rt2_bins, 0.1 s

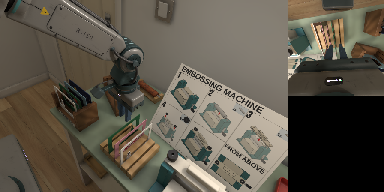R 469 -42 169, 1 1 -100, -6 100 1, 20. Camera 226 -351 608, 54 51 -66, 74 -67 8

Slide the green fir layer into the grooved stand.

0 127 127 123 128 128 128 209
